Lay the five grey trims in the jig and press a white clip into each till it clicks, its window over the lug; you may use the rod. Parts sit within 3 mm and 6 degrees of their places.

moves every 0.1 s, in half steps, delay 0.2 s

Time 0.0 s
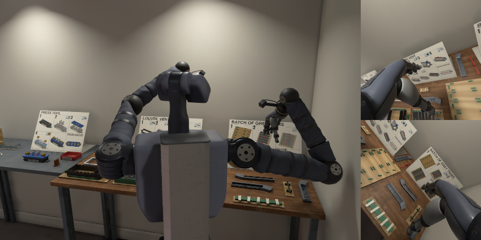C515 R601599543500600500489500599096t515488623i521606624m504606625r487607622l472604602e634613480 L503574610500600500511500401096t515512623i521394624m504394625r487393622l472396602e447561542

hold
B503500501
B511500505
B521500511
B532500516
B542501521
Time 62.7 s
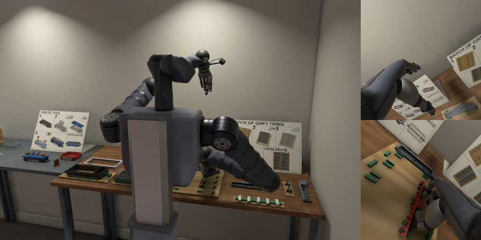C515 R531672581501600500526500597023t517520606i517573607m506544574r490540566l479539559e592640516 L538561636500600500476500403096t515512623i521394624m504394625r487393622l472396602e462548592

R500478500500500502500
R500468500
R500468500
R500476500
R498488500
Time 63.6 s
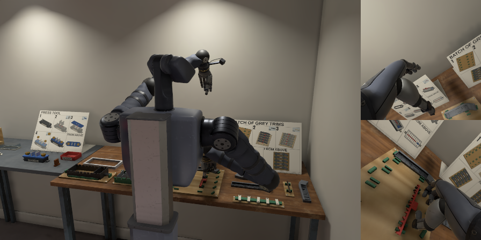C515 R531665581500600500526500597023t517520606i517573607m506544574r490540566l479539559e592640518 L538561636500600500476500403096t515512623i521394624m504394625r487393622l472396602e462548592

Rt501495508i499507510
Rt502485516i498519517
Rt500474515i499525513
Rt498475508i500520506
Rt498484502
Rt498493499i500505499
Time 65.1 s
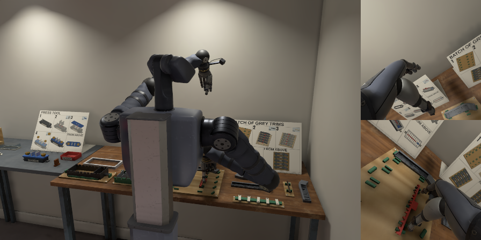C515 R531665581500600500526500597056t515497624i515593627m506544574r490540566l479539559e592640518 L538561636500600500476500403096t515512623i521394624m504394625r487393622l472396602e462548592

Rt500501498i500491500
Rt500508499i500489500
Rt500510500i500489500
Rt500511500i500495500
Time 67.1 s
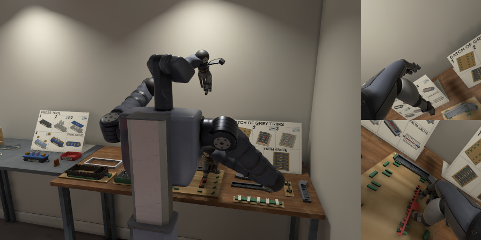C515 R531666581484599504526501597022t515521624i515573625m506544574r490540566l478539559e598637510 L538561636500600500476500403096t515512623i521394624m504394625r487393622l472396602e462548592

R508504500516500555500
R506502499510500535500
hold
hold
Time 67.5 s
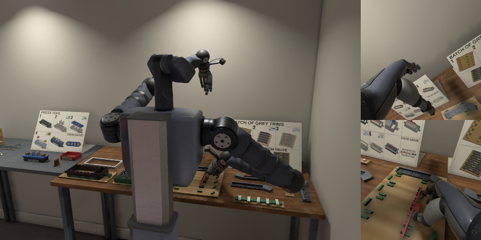C515 R532666581445583514525500597022t515521624i515573625m506544574r490540566l478539559e607628491 L538561635500600500476500403096t515512623i521394624m504394625r487393622l472396602e462548592

hold
R500506498
R503512497
R503514497
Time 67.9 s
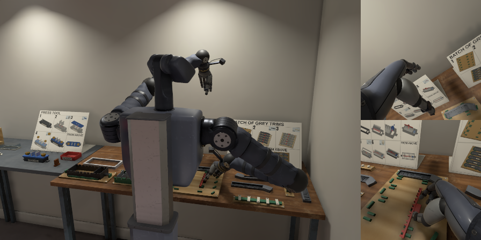C515 R532666581441579516525500597022t515521624i515573625m506544574r490540566l478539559e608626489 L538561636500600500476500403096t515512623i521394624m504394625r487393622l472396602e462548592

R502514499
R500512502
R498510501
R496506501
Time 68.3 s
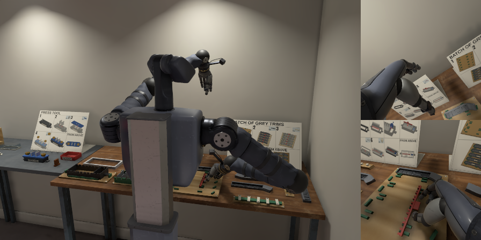C515 R533669581441579516525500597022t515521624i515573625m506544574r490540566l478539559e608627488 L538561635500600500476500403096t515512623i521394624m504394625r487393622l472396602e462548592

hold
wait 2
Rt500509500i500492500
Rt500512500i501488500
Rt500512500i501488500
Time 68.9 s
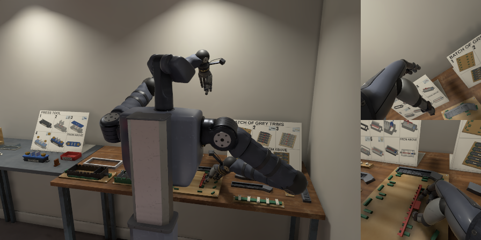C515 R532670581441579516525500597022t515521624i515573625m506544574r490540566l478539559e607628488 L538561635500600500476500403096t515512623i521394624m504394625r487393622l472396602e462548592

Rt500502499i500497499
Rt500505498i500495498m500500497r500500498l501500498
Ri500494498r500500497
Rt501507498i501493498m500500497r500500497l501500497
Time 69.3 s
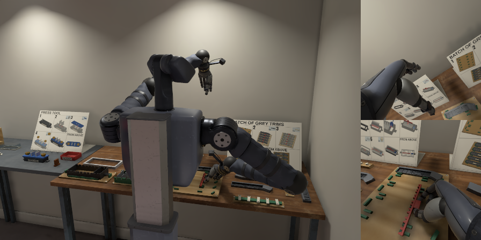C515 R532670581441579516525500597010t515528624i515565626m506544574r490540566l478539559e607628488 L538561635500600500476500403096t515512623i521394624m504394625r487393622l472396602e462548592

Rm500500497r500500497
Rm500500497r500500497l500500498
Rt500507499m500500497r500500497l500500498
Rm500500497r500500497l500500498
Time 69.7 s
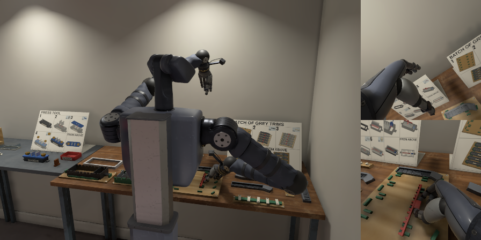C515 R532670581441579516525500597010t515529624i515564625m506544570r490540562l479539556e607628488 L538561636500600500476500403096t515512623i521394624m504394625r487393622l472396602e462548592

R500496500
R500492500m500500497r500501498l500501498
R500486500
R500482500
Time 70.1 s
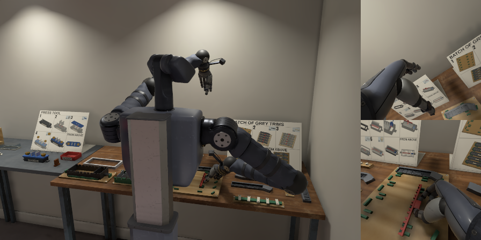C515 R532670581441579515525500597010t515529624i515564625m506544567r490540559l479539554e607628488 L538561636500600500476500403096t515512623i521394624m504394625r487393622l472396602e462548592

R500484500t501507498r499501499l500501499
R500492500500500502500
hold
hold
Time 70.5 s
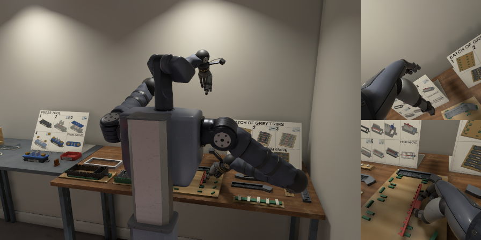C515 R532667581441579516525500597010t515529624i515564625m507544565r490541558l478541552e608626489 L538561636500600500476500403096t515512623i521394624m504394625r487393622l472396602e462548592

R498484500497500487500
R495468503492500471500
R499462514491500461500
R504466528490500456500e481520590
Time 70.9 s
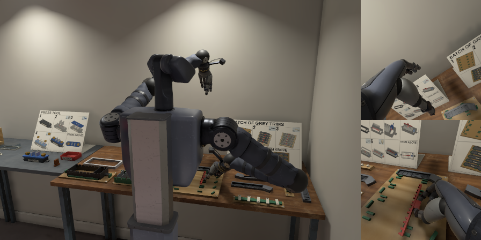C515 R532665581445582514525500597010t515529624i515564625m507544565r490541558l478541552e608627493 L538561635500600500476500403096t515512623i521394624m504394625r487393622l472396602e462548592

R512478546489500458500e476516601
R519490560488500462500
R522496565490500465500
R522496565492500465500
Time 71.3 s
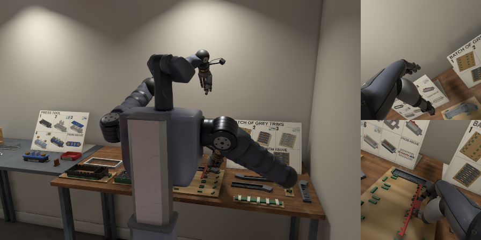C515 R535659588472596508526499597010t515529624i515564625m507544565r490541558l478541552e603631512 L538561636500600500476500403096t515512623i521394624m504394625r487393622l472396602e462548592

R522498565492500465500
R522500565492500465500
R524500565492500465500
R524500565492500465500
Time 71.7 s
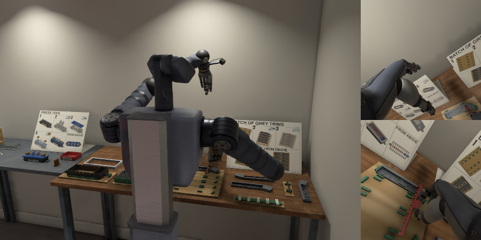C515 R541659602497600501525500597010t515529624i515564625m507544565r490541558l478541552e596630529 L538561635500600500476500403096t515512623i521394624m504394625r487393622l472396602e462548592

R522500565492502465500e467476568
R522500565492502465500
R522500565492500465500
R522502565491500467500
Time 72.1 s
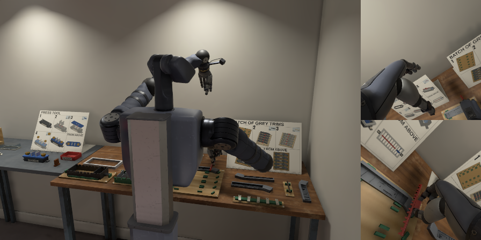C515 R546659614520598495526500597010t515529624i515564625m507544565r490541558l478541552e590627540 L538561636500600500476500403096t515512623i521394624m504394625r487393622l472396602e462548592

R524502565491500467500
R524502565492500465500
R522504565494500466500
R522506563494500466500
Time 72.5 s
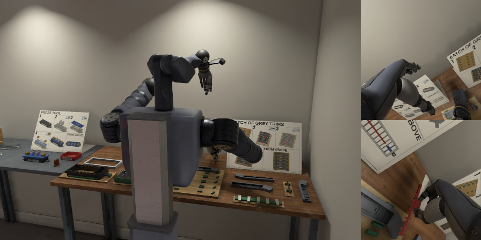C515 R553659629546588487526500596010t515529624i515564625m507544565r490541558l478541552e579621555 L538561636500600500476500403096t515512623i521394624m504394625r487393622l472396602e462548592

R520512556493500468500
R516520547493498470500
R509530531495498476500
R505534515496500483500
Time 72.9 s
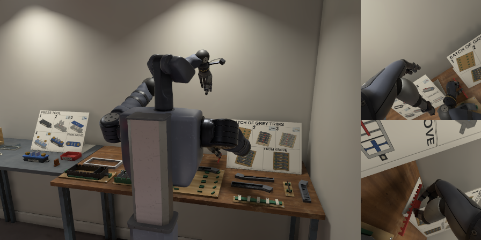C515 R557660641564575483527499596010t515529624i515564625m507544565r490541558l478541552e570617562 L538561636500600500476500403096t515512623i521394624m504394625r487393622l472396602e462548592

R501536504497500487500e470504507
R500532502498498489500
R498518500
R499508498
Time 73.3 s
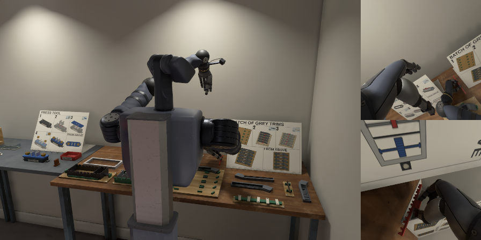C515 R559667645575563480527499596010t515529624i515564625m507544565r490541558l478541552e559618566 L538561636500600500476500403096t515512623i521394624m504394625r487393622l472396602e462548592

R500500500
hold
R500500500
R500504500
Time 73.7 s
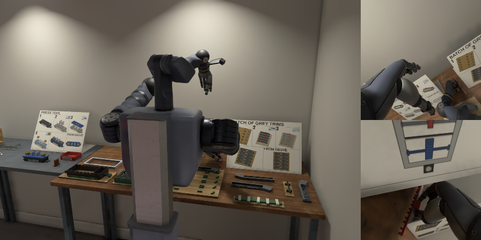C515 R559669645576562480526499597010t515529624i515564625m507544565r490541558l478541552e559618566 L538561635500600500476500403096t515512623i521394624m504394625r487393622l472396602e462548592

R500510500
R498512500
R498510500
R500506500
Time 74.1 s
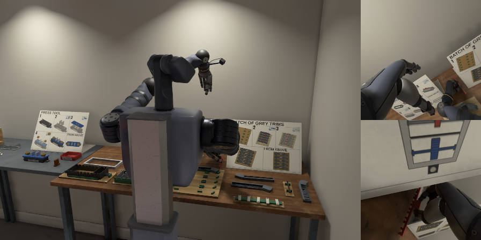C515 R559670645576562480526499597010t515529624i515564625m507544565r490541558l478541552e558619566 L538561636500600500476500403096t515512623i521394624m504394625r487393622l472396602e462548592

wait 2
Rt500505499i500495499r500501500
Rt500502500i500498500
Rt500499500i500501500r500499500
Rt500498500i500502500r500499500
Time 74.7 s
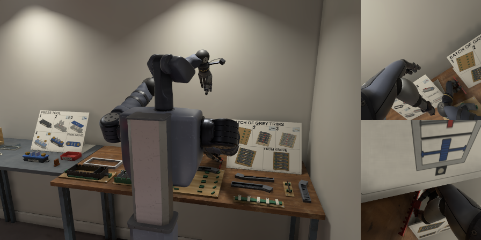C515 R559671645576562480526499597010t515529624i515564625m507544565r490542558l478541552e558619565 L538561636500600500476500403096t515512623i521394624m504394625r487393622l472396602e462548592

Rt500497500i500503500
Rt500496500i500504500
Rt500493500i500507500m500500502r500500502l500499503
Rt500494500i500506500r500499506
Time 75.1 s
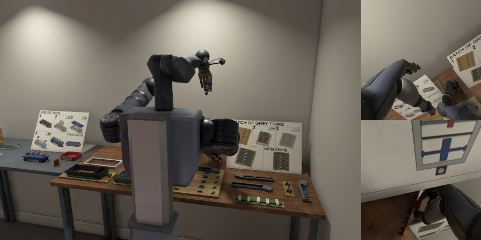C515 R559671645576562480526499597014t515526624i515567625m507544565r490541558l478541552e558619565 L538561636500600500476500403096t515512623i521394624m504394625r487393622l472396602e462548592

Rm500499507
Rt500498500i500502500m500500506r500500504l501498503
Rm500500506r500500502l501498503
Rr500500502l501499503
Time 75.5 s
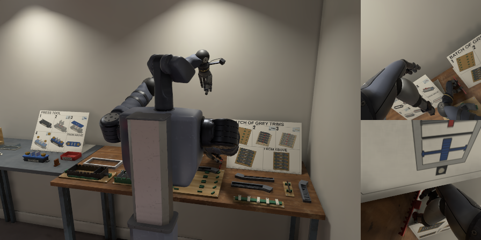C515 R559671645576562480526499597023t515520624i515574625m507543571r490540563l478540556e558619565 L538561636500600500476500403096t515512623i521394624m504394625r487393622l472396602e462548592

Rr500500502
hold
Rl500501501
R498498500
R498488500
R496472499l500500501
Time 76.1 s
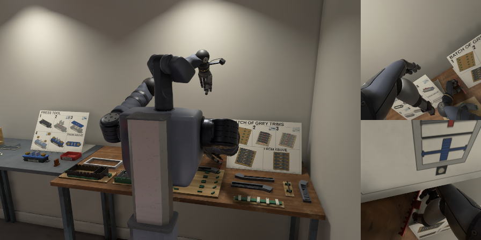C515 R559671645576562480526499597024t515520624i515574625m507543574r490540566l479539559e558619565 L538561636500600500476500403096t515512623i521394624m504394625r487393622l472396602e462548592

R497456493502500509500
R500446484504500517500
R508448457508500529500
R515454429509500539500
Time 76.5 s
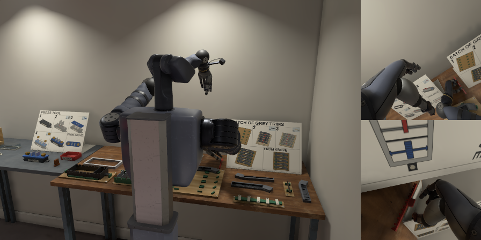C515 R558663644572567482526499597024t515520624i515574625m507543574r490540566l478539560e564617565 L538561636500600500476500403096t515512623i521394624m504394625r487393622l472396602e462548592

R524460409510500545500e616508427
R526466399512500546500e611508413
R531472396510500544500
R533476395509500541500
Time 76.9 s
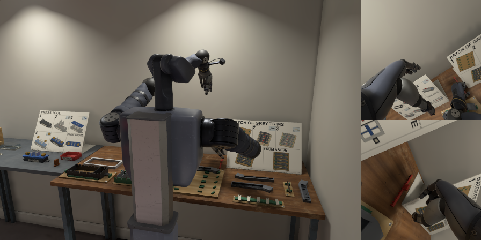C515 R561655627548587489525499597024t515520624i515574625m507543574r490540566l478539560e588619550 L538561636500600500476500403096t515512623i521394624m504394625r487393622l472396602e462548592

R537480396507502539500
R541484395508502537500
R543486395508500537500
R543488397506500534500e571442358
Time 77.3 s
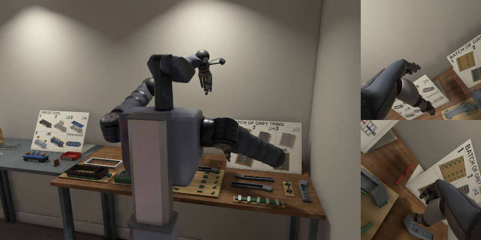C515 R568651605522597496525499597024t515520624i515574625m507543574r490540566l478539560e606619525 L538561636500600500476500403096t515512623i521394624m504394625r487393622l472396602e462548592

R534490416504500528500
R523492438503500521500
R512496466
hold
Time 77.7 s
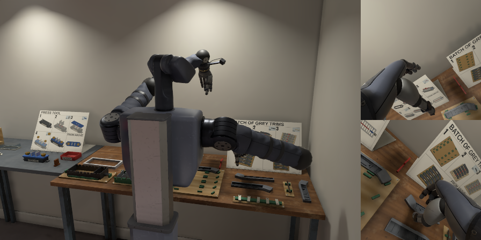C515 R575648587502600500525499597024t515520624i515574625m507543574r490540566l478539560e618606499 L538561635500600500476500403096t515512623i521394624m504394625r487393622l472396602e462548592

R500500500500500502500
hold
hold
R500496500t500496500i500503500
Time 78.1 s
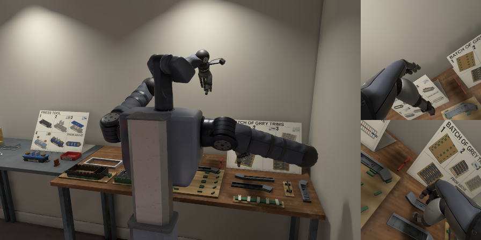C515 R575648585500600500525500597024t515520624i515574625m507543574r490540566l478539560e619604497 L538561636500600500476500403096t515512623i521394624m504394625r487393622l472396602e462548592

R500490500i500504500
hold
hold
hold
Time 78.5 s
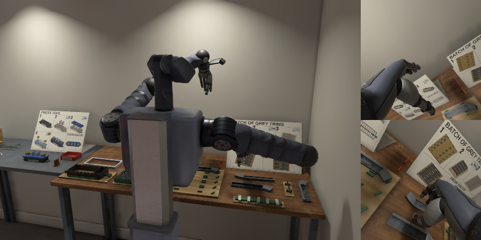C515 R575647585500600500525500597029t515516624i515578625m507544574r490540566l478539560e619604497 L538561636500600500476500403096t515512623i521394624m504394625r487393622l472396602e462548592

hold
R500494500e500494500 L500492500e500492500
R500482500e500482500 L500480500e500480500
R500468500e500468500 L498468500e500468500
R498456500e500460502 L499458498e500460498
R498446500e501456502 L498448500e503454495
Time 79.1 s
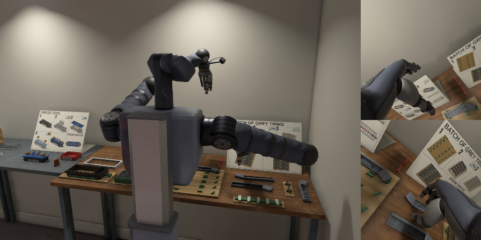C515 R575644585500600500525500597030t515516624i515578625m507544574r490540566l478539560e619600497 L538559636500600500476500403096t515512623i521394624m504394625r487393622l472396602e462544591

R498454500e500460502 L500454500e503458497
R500462500e500462500 L500460500e500462500
R500462500e500460500 L500462500e500462500
R500462500e500460500 L500462500e500462500
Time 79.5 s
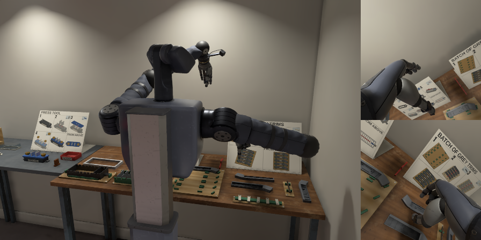C515 R575634585500600500525500597030t515516624i515578625m507544574r490540566l478539560e619592497 L538549636500600500476500403096t515512623i521394624m504394625r487393622l472396602e463535591

R500460500e500462500 L500460500e500460500
R500458500e500460500 L500458498e500460500
R500460500e500460500 L500458498e500460500
R500460500e500460500 L500462500e500460502
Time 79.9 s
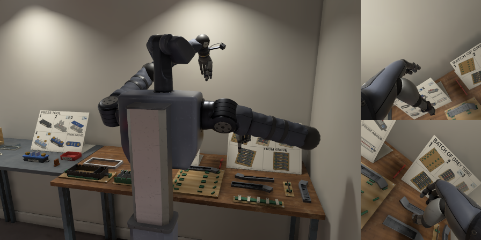C515 R575627585500600500525500597030t515516624i515578625m507544574r490540566l478539560e619585497 L538541636500600500476500403096t515512623i521394624m504394625r487393622l472396602e463529591

R500460500e500458500 L498460500e498460501
R500460500e500458500 L498460500e498460501
R498460500e500460500 L498460500e500458500
R498460500e500462500 L500462500e500460500
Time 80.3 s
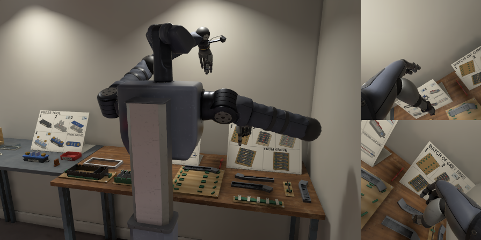C515 R575618585500600500525500597030t515516624i515578625m507544574r490540566l478539560e619576497 L538532635500600500476500403096t515512623i521394624m504394625r487393622l472396602e463520591

R500468500e499462498 L500468500e497466503
R500480500e499470498 L500480500e497476505
hold
hold
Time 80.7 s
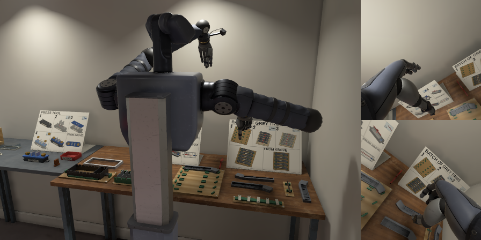C515 R575610585500600500525500597030t515516624i515578625m507544574r490540566l478539560e619566497 L538524635500600500476500403096t515512623i521394624m504394625r487393622l472396602e462511592

R500500500
hold
hold
Rt500499500i500501500
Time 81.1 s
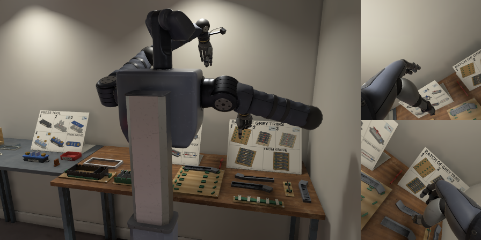C515 R575610586500600500525500597030t515516624i515578625m507544574r490540566l478539560e619566497 L538524636500600500476500403096t515512623i521394624m504394625r487393622l472396602e462511592

Rt500494501i501507501m499500508r500499503
Rt500485501i503514501m498506527r500498518l501498510
Rt500478500i505521500m498538547r498518546l500505533
Rt501478498i505520498m497560541r498550552l496534547
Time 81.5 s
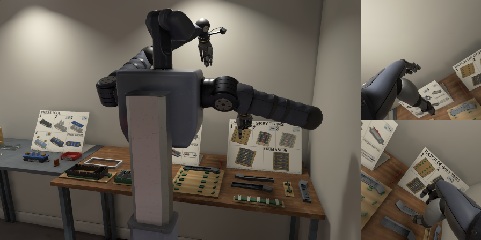C515 R575609585500600500525500597032t514514624i515580626m506543576r490540567l478539560e619566497 L538524635500600500476500403096t515512623i521394624m504394625r487393622l472396602e462511592

Rm498547521r498562534l491562532
Rm502528503
Rm501511499r500523499l498530496
Rr500511499l501512495
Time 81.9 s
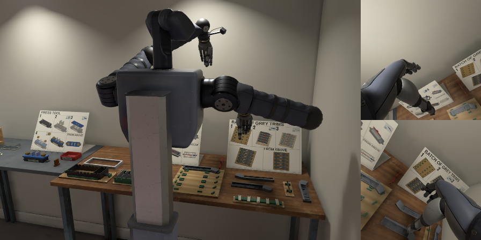C515 R575609585500600500525500597096t515489623i521605625m503597626r488591623l473583609e619566497 L538524635500600500476500403096t515512623i521394624m504394625r487393622l472396602e462511592

R501508496t500506501i500494501m500491500r500494499l501486503
R506532491t500513501i500488501m500487500l500493503
R512560484500502500500t500515501i500487500m500487500r500490499
R520586478t500513500i500489500m500488500r500489500l500495501
